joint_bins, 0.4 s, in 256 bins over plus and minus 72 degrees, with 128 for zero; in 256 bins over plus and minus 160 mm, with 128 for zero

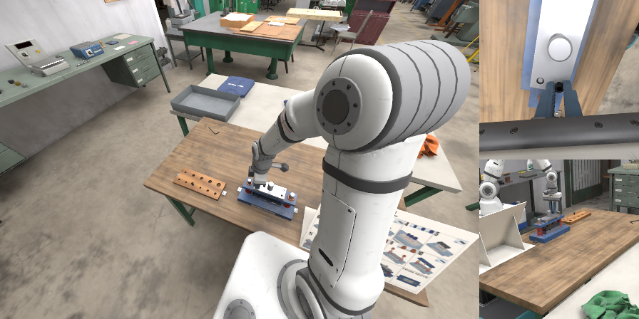R joints -42 21 130 3 30 108, 343 260 143, -3 0 -100, -93 -36 3, 11. Torso joints 582. Base. Camera -8 182 766, 56 26 -78, 42 -91 0

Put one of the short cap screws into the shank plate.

128 127 130 129 125 207 0 128 128 128 128
